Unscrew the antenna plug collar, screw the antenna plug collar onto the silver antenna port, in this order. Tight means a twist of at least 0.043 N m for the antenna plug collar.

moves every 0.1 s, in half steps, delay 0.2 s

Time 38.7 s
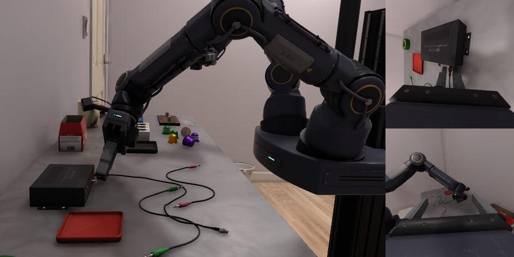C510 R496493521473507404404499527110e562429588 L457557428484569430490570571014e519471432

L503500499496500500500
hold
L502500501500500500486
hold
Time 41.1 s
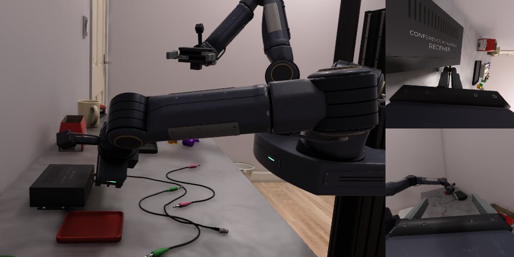C510 R496493521474507404404499526110e562429588 L457556430463558572492421560007e555507380

hold
hold
L502498501500500500500
hold
hold
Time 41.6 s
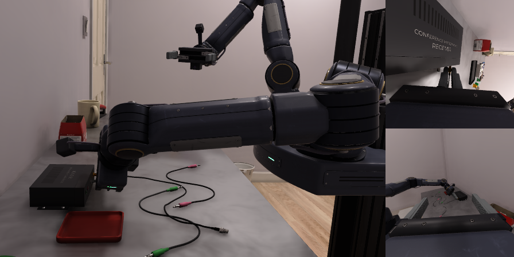C510 R496493521474507404404499526110e562429588 L457556430462556574492419557007e556511380

hold
L502498501500500500514
L502498501500500500507
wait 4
L502500501497500501500
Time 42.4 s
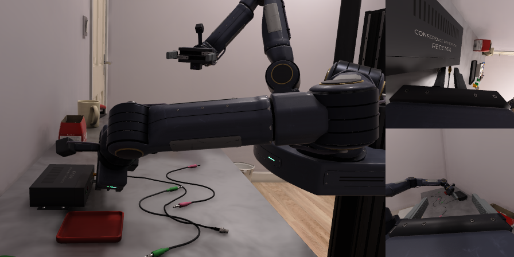C510 R496492521474507404404499527110e562429588 L457556430463556574492419557017e556511380

L504500502479502497500
L504502502457502492500
L504502502430500488500
L503502499411500487500
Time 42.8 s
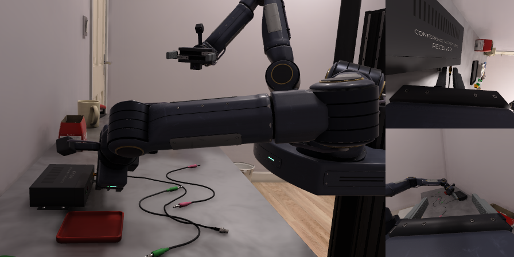C510 R496493521474507404404499527110e562429588 L457557429463560571491422562014e556509380

L502500496400500486500
L503498495394500485500
L503496495392500484500
L501494494392500484500e403460646
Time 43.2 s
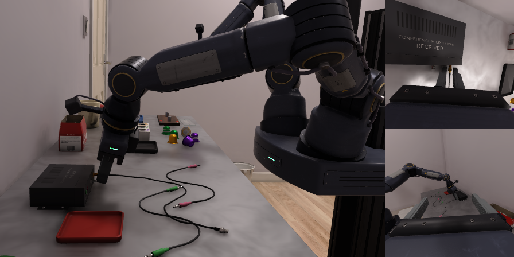C510 R496493521473507404404499527110e562429588 L457558430471593523487472595014e545479392

L501494494395500486500
L502494496403500488500
L503494499420500490500
L502496501441498493500
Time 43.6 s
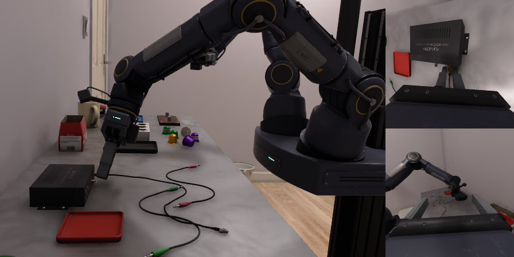C510 R496493521474507404404499527110e562429588 L457557428481585451488548587014e526467421

L503498499467498495500
L504500500486500497500
hold
L502500501
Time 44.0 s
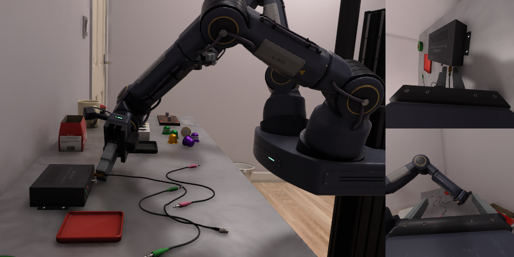C510 R496493521473507404404499527110e562429588 L457556428486557419491581558014e516474440

L500500500500500500486
hold
hold
hold
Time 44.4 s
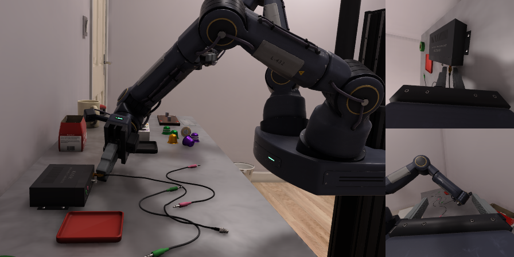C510 R496493521473507404404499527110e562429588 L457557428486555418492582556014e515475441

hold
hold
L503498499504500500500
L503500499521500503500
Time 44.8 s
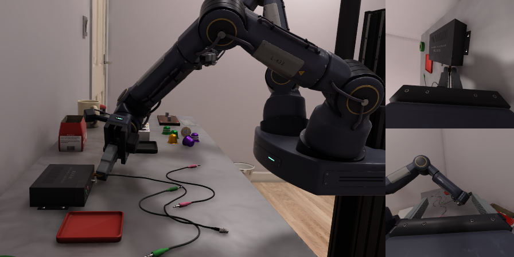C510 R496493521474507404404499527110e562429588 L457557428486555418492582556007e515475441

L503502499542500505500
L504504500569500510500
L504504502590498511500
L505506503601498512500e586494357
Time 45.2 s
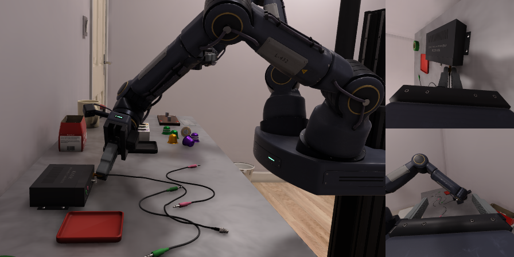C510 R496493521474507404404499526110e562429588 L457557428484567427490572568007e519471434

L504504504603500513500
L506504505605500514500
L505504507605498514500e584610372
L505502507600498514500
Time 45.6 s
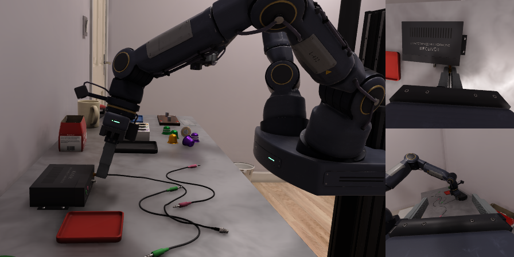C510 R496493521474507404404499526110e562429588 L457557429476596489487508599007e537468405

L506500505594500513500
L504498504576500509500
L505498503555500507500
L505498503531500504500e516570495
